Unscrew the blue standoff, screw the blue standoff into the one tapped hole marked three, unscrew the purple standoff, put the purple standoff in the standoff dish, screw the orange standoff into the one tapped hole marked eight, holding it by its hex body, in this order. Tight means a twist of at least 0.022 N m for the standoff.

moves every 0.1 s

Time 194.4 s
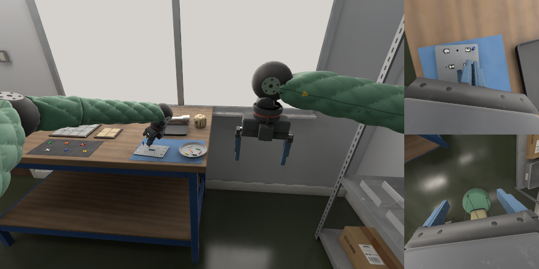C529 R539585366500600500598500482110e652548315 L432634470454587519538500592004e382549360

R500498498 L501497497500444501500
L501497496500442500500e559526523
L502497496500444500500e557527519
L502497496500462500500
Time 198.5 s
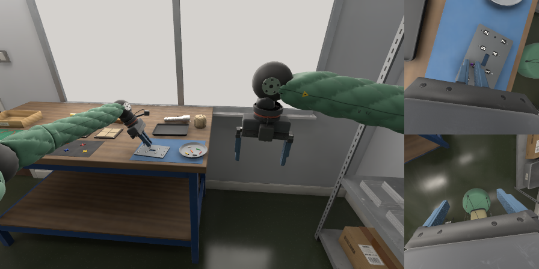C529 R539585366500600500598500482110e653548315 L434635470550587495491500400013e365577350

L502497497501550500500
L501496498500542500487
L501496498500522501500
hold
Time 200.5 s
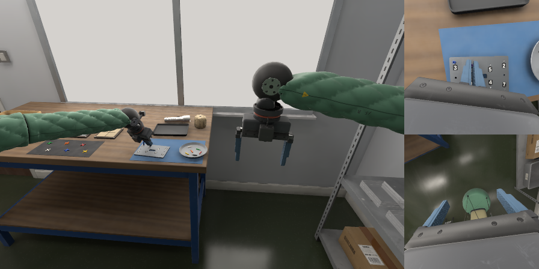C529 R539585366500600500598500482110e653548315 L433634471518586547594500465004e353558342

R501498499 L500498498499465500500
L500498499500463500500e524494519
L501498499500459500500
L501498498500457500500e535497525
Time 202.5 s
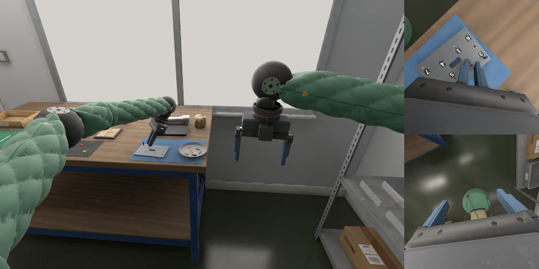C529 R538584365500600500598500482110e652547315 L432634470456586476454500589014e402561369

hold
hold
L501497498500503500500
L500497499500521500500
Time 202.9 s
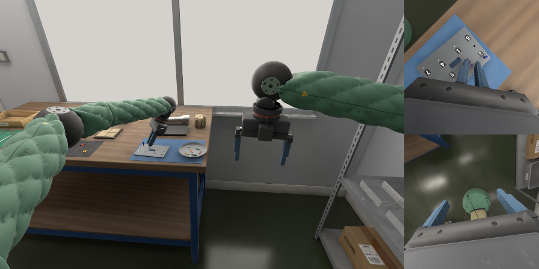C529 R538585365500600500598500482110e652547315 L432634470454586479458500591013e402561369

L500498499500543500500e480491493
L499498499500554500500
L500497500500556499500e465490486
L500498500500556499500
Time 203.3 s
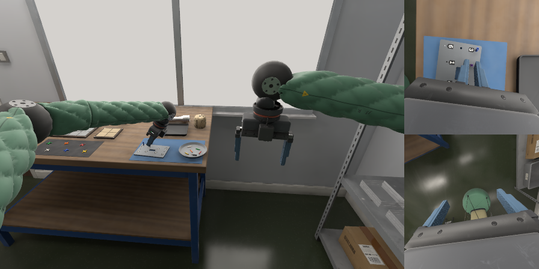C529 R539584365500600500598500482110e652547315 L432634470453587517535500594013e386554363

L501499500500557500500e461497481
L501500500500556500500
L501499500500556499500e463504479
L501498500500552499500e469501480
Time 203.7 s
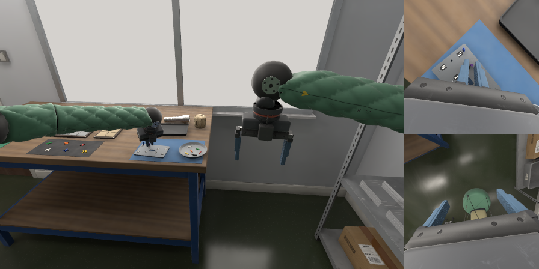C529 R539584366500600500598500482110e652548315 L432634471480587546592501538013e367552352

L501497500500548499500e477499484
L502498499500543499500
L501497500500538499500
L501499499500536500500e493510495
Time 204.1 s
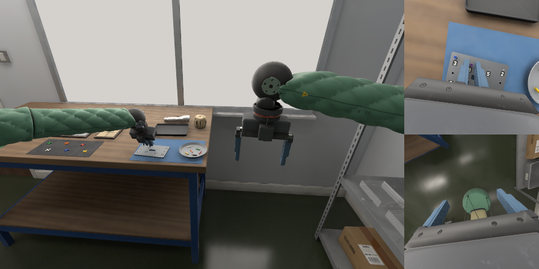C529 R539585366500600500598500482110e653548315 L433634471511587549597500478013e356553345

L501499499500534500500
L502497499500533499500
L501498499500534499500
Re497503503 L501498498500534500500e507528506
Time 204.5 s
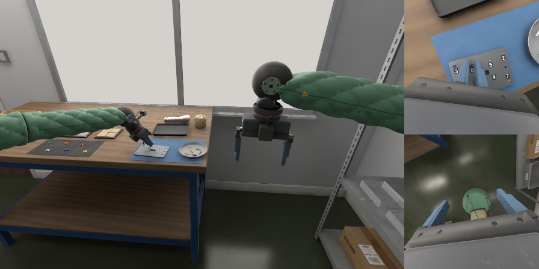C529 R539585366500600500598500482110e653548315 L433634471533586538575500434013e353557342

L502498498500535500500e510539507
L502498498500537500500e517548511
L501499498500539500500e526548517
L501499497500542500500
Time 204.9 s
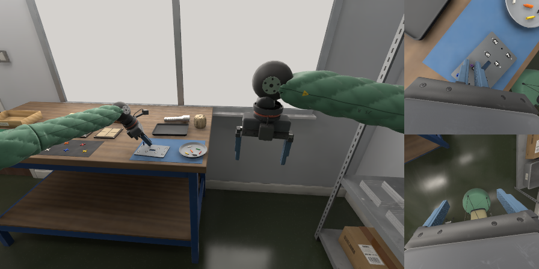C529 R539584366500600500598500482110e653548315 L434634471548587515530500405013e357573344

L501500497500544500500
L502497497500548500500
L502497497500550500500
L502497497500547500487
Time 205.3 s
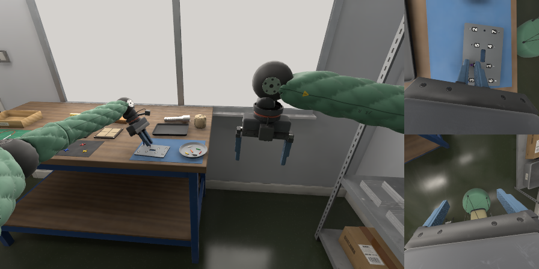C529 R539584366500600500598500482110e653548315 L434634470547586480461500408013e374578355

L501497498500528501500
hold
hold
L501497499501495501500e510497505
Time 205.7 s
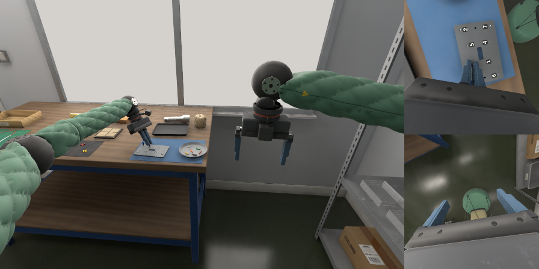C529 R539584365500600500598500482110e652547315 L433634470543586473447500415004e382577360

L503498500501477501500
L501498500500459501500e466500481
L498498499500450500500
R500498498 L499497499500450500500e464488478
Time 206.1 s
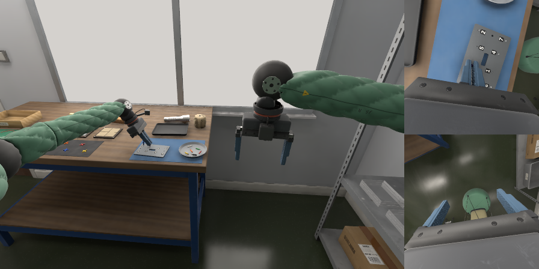C529 R539584365500600500598500481110e653547315 L433634470549587496493500400004e366575351

L500497500500453499500e472474482
R501499499 L500498500500458500500
L500498500500461500500e490482493
L500498499500462500500
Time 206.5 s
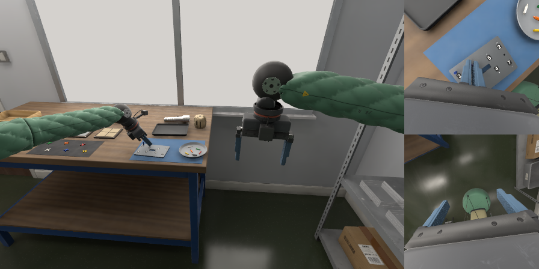C529 R539584366500600500598500482110e653548315 L433634471540586530559500420004e354565343

R501499499 L500498499500464500500
L500498499500465500500
L500498499500465500500e509489507
L500498499500465500500e514483511
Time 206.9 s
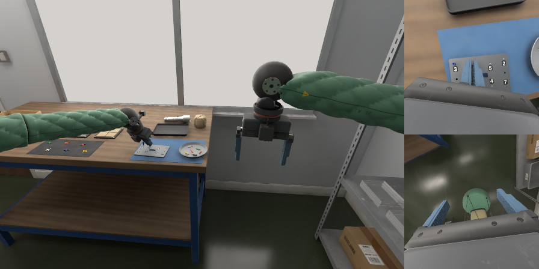C529 R539584366500600500598500482110e653548315 L433634471520586547592500460004e353558342

L501498498499466500500
L501498498499464500500e522492517
L501498498500460500500
R500498499 L500498499500458500500e532496523
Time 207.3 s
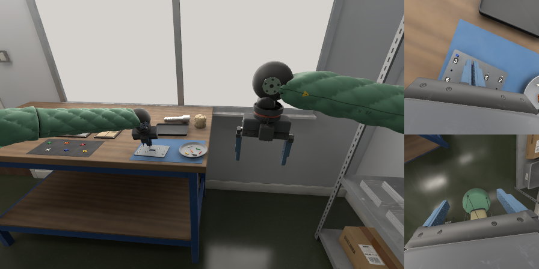C529 R539584366500600500598500482110e653548315 L433634471493586550599500514004e358553346

L500498499500454500500
L500498499500448500500
L500498498500445501500e553506532
L501497497500443501500
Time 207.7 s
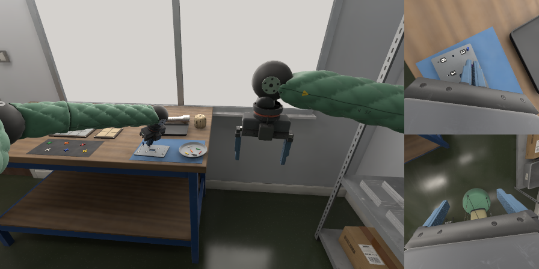C529 R539584366500600500598500482110e652548315 L432634471464587535569500572004e374552357

L501497497500443500500e559514530
L501498497500443500500
L501497497500444500500e560521525
L502497497500443500500
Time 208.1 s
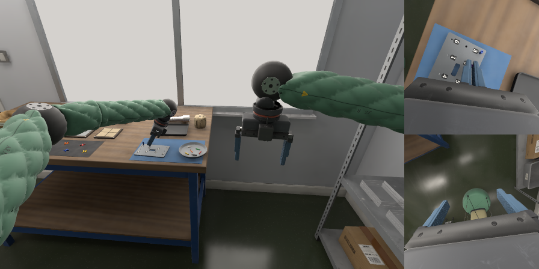C529 R538585365500600500598500482110e652548315 L432634470451587491482500598004e393557366

L502497497500456501500
L501499497500479501500
L501497497500494500500
hold
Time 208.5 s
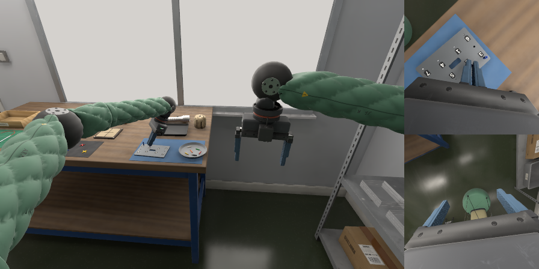C529 R538585365500600500598500482110e652548315 L432634469456587477454500589004e402562368

hold
hold
L501498499
L501498499500500500510
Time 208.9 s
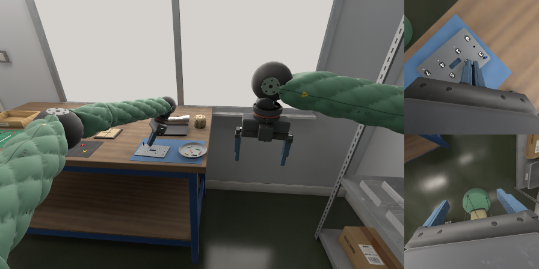C529 R538585365500600500598500482110e652548315 L432634470456587477454501589004e402562369

L501497499500500500509
hold
R501499498 L500498498
L500499498500513500500e506500502
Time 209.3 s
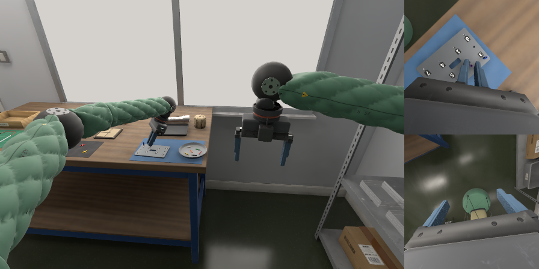C529 R538585365500600500598500482110e652548315 L432634470456587477455501589013e402562369

L500499499501535500500
L499497500501551500500e473489492
L499497500500555500500
R500498498 L500497500500556500500e465491485
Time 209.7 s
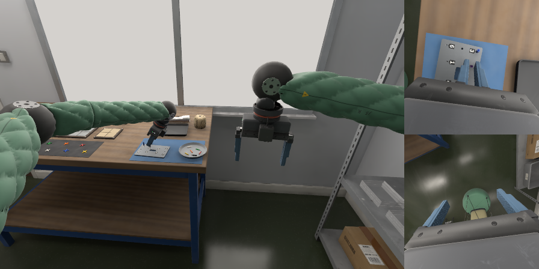C529 R539585365500600500598500482110e652548315 L432634470452587513526500597013e387555364

R500499499 L501499500500556500500
L501498500500557500500e461498480
L502499500499557499500
L502498500500554499500e466503479
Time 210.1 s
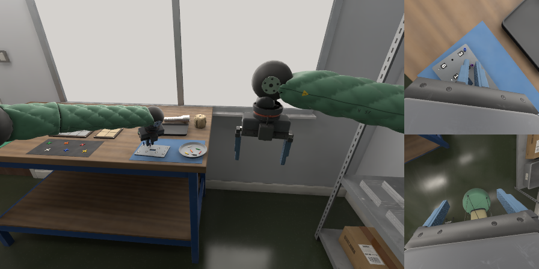C529 R539584366500600500598500482110e652547315 L432634471477587544590501545013e368552353

L501498499500549499500e475501484
L502497499500544499500e482500487
L501498499500540499500
L501498500500536499500
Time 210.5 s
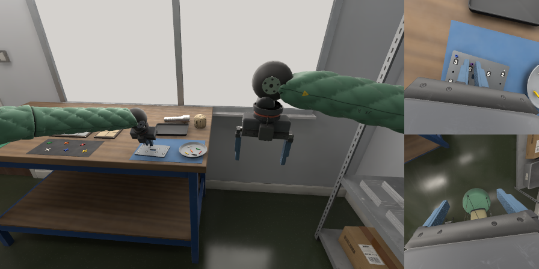C529 R539584366500600500598500482110e653548315 L433634471508587549599500483013e357551345

L501497500500535499500
L500499499500534500500e499514500
L501498499500534500500
L502497498500534500500
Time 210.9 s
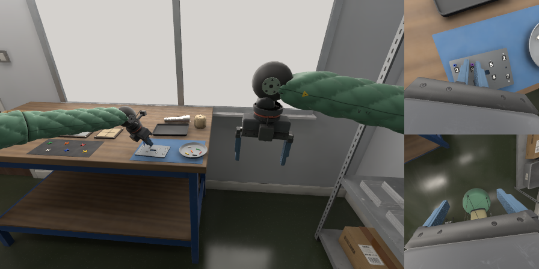C529 R539585366500600500598500482110e653548315 L433634471531587539579500438013e353556342

Re497504503 L502498498500534499500e508536507
L502498498500537499500e514548510
L501500498500538500500e522551514
L501499498500540500500e531541519
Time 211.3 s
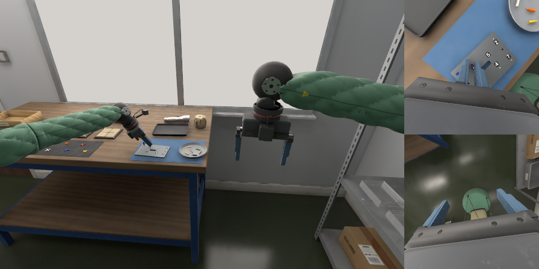C529 R539585366500600500598500482110e653548315 L434634471547587517535500406013e356572344

L501500497500543500500
L502498497501546500500
L502497497501548500500
L501497498500550500487e570498539
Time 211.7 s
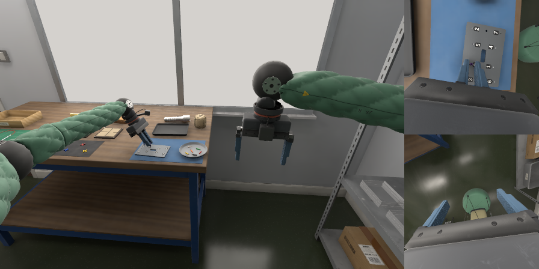C529 R539584365500600500598500482110e653547315 L433634470548586484468500405013e371578354

L501496498500536501500
L501495498500516501500
hold
R499498498 L499497498
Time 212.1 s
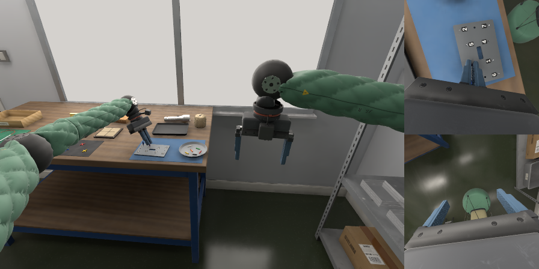C529 R539584365500600500598500482110e652547315 L433633469543586473446500416004e381576360

R501499498 L502497499501485501500e498500500
R502499499 L502498500501464501500
L499497500500453500500e461503477
R500499498 L499497500500449499500e461494476
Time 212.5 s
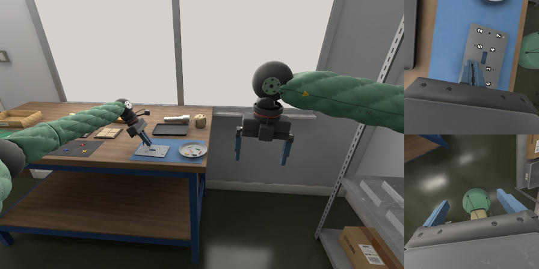C529 R539584365500600500598500481110e653547315 L433634470550587497495500400004e368576352

L501497500500452500500e471476483
L501497500500456500500e480473488
R502499500 L501497500500459500500
R502499499 L500498499500461500500
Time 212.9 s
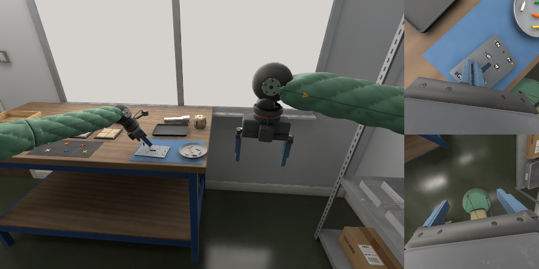C529 R539585366500600500598500482110e653548315 L434635471541587528556500417004e355566344

L500498499500464500500e499486500
L500497499500465500500
L500497499500466500500
Re497504503 L500498499500466500500e512487510
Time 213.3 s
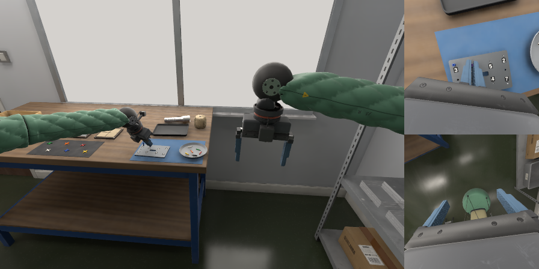C529 R539585366500600500598500482110e653548315 L433635471522587545589500455004e353559342

R500499499 L500497499500466500500e516484512
L500497498500466500500
L500497498500463500500
R501497499 L500497499500460500500e529496522
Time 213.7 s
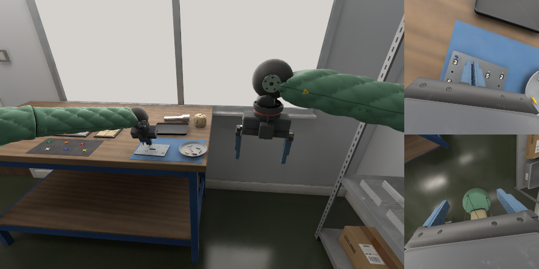C529 R539583366500600500598500481110e653547315 L433633471497587550600500507004e357552345

L500498499500456500500
L500497498500451500500e544499530
L500499497500446500500
L501497498500444501500e557507533
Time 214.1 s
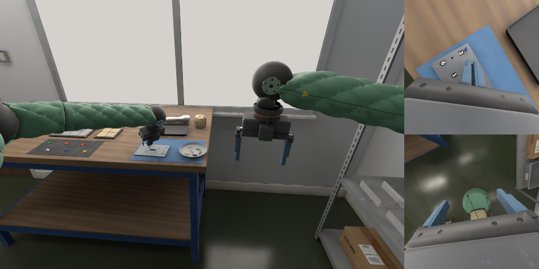C529 R539584366500600500598500482110e653548315 L432634471465587535570499572004e371551355

L501498497499443501500
L501497497500442500500e560517529
L501498496500443500500
Re498503502 L501497496500444500500e559522522
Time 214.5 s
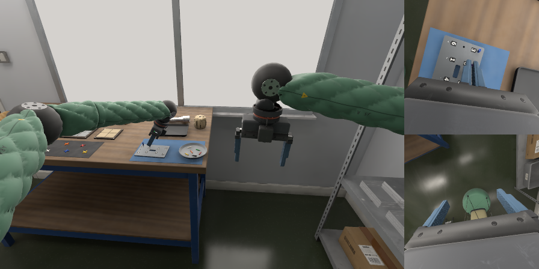C529 R539585365500600500598500482110e652548315 L432635470451587496492500600004e391556365

L502498496500447500500e557523519
L502497497500467501500
L501498497500487501500
hold
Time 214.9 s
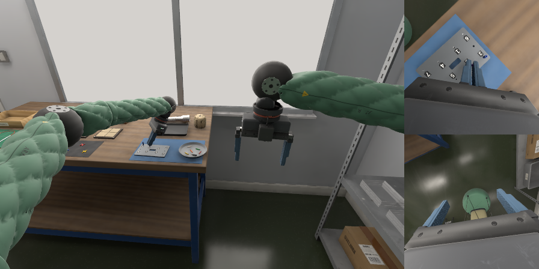C529 R538585365500600500598500482110e652547314 L432634469455586477454500589004e402560369

hold
L501497499
hold
hold
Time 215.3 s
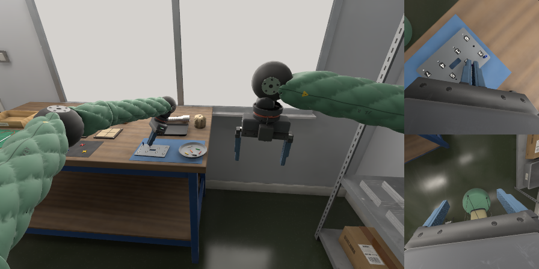C529 R539585365500600500598500482110e652547315 L432634470455586477454500589004e402560369

hold
hold
L501497498500500500510
L501497498500500500509
hold
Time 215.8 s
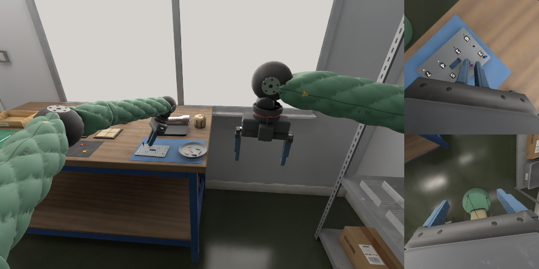C529 R538585365500600500598500482110e652547315 L432634470455586476454500589013e402560369

hold
L500499499500513500500
L499499500500535500500
L499498500500551500500e472490490
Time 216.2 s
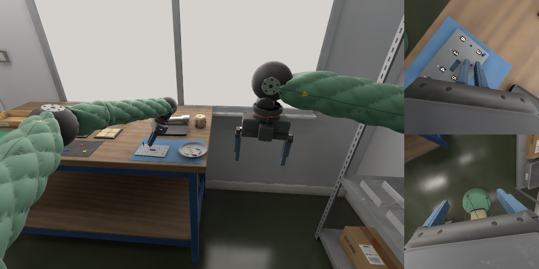C529 R538585365500600500598500482110e652547314 L432634470451586487476500597013e397558367

L500497499500556499500
R500498498 L500497499500555499500e464492485
L500499500500555500500
L501499501500556500500e462498480
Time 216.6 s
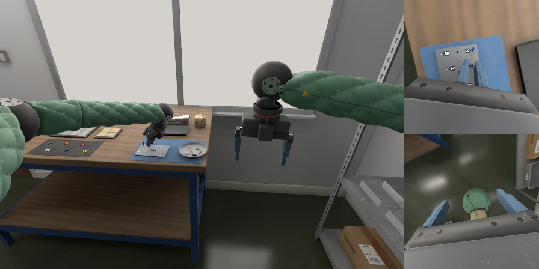C529 R538584365500600500598500482110e652547315 L432633471458586528555500583013e378552359

L502499500500556499500
L502498500500553499500e466504479
L501499499500548499500e475499483
L501498499500544499500
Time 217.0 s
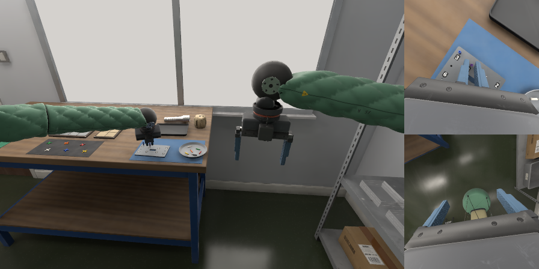C529 R539584366500600500598500482110e653547315 L433634471490587549598500519013e361550348

R502499499 L501498499500540500500
L501498500500537500500e492511495
L502498500500535499500
L501498499500533499500
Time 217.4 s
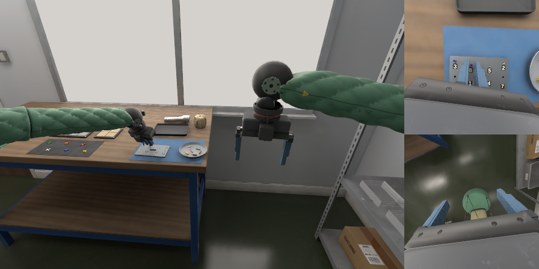C529 R539584366500600500598500482110e653547315 L433634471514587548596501471013e354553343

L500499498500533499500
L501497498500534500500
L502498498500534500500e510532508
L503498498500536500500e515545511
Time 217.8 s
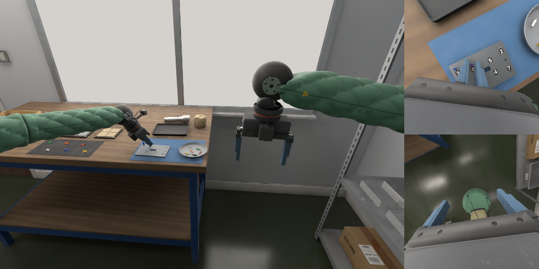C529 R539585366500600500598500482110e653548315 L434634471538587533565500424013e353562342

L501500498500538500500e521548513
L500500498500541500500e531542520
L501498498500544500500
L502498497500547500500
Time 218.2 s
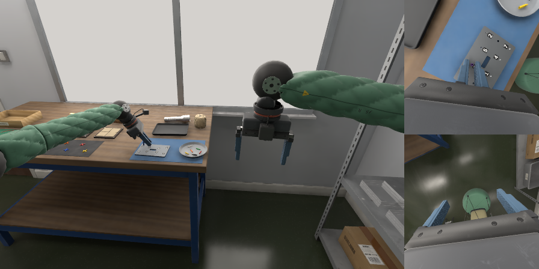C529 R539584366500600500598500482110e653547315 L433634470550587506512500401013e362576348

L502497497500549500500
L502497497500550500487e570500539
L501497497500536500500
L501497497500517501500
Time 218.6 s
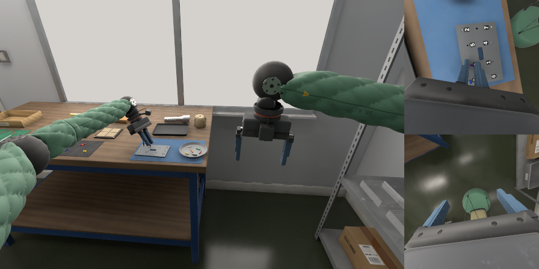C529 R539585365500600500598500482110e653547314 L434634470544586474449500414012e381577359

hold
R499498498 L499497498501500501500
L502497500501485501500e497499498
R501499499 L502498500500464501500
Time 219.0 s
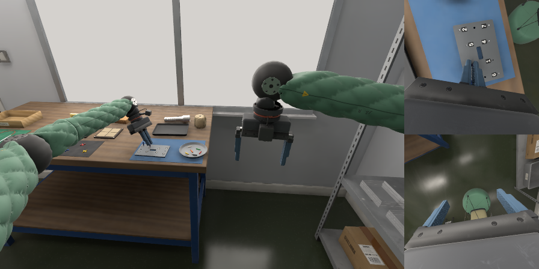C529 R539584365500600500598500481110e653547315 L433634470543586474448500415004e379576358

L499498500500452501500e460501477
L499497500500450500500e463493478
L500497500500451500500e469477481
R501499499 L501498500500456500500e479474486
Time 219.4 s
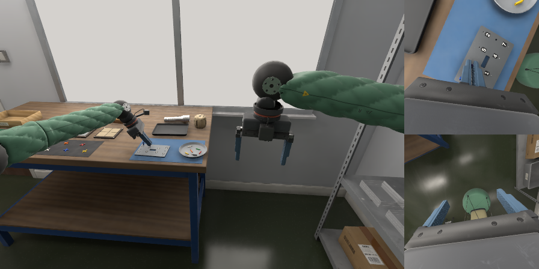C529 R539584365500600500598500482110e653547315 L434634470549587511522500402004e360570347

R502499499 L500498500500460500500
L500498499500462500500e493485495
R500499499 L499498499500463500500
R500498499 L500498499500465500500
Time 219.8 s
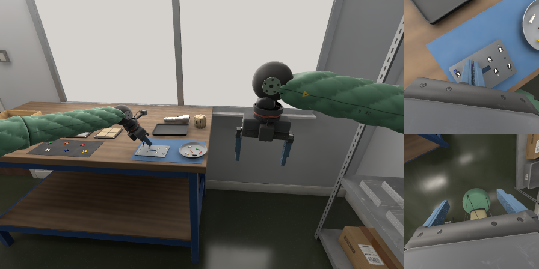C529 R539584366500600500598500482110e653547315 L433634471535587536571500429004e352562342

L500498499500465500500
L501498499500466500500e513484510
L501498499500466500500
L501498498500467500500e520490516
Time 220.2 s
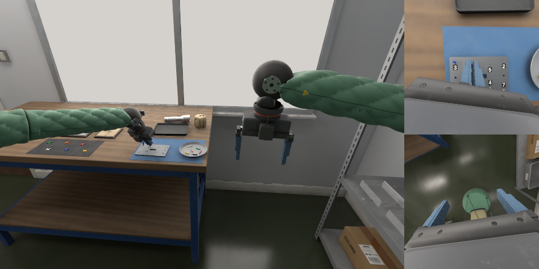C529 R539584366500600500598500482110e653547315 L433633471516586548595500467004e354554343

L500498498500464500500
R500499498 L500498498499460500500e530495522
L500498499499456500500
L501498499500451500500e544502530
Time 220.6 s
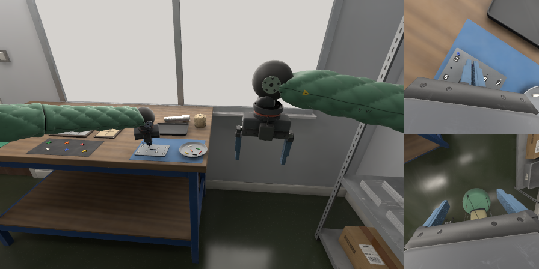C529 R539584366500600500598500482110e653547315 L432633471485587547595500530004e363550350

L501498498500446500500
L501498498500443501500e557508533
L500498497500442501500e561509532
L501497498501444500500
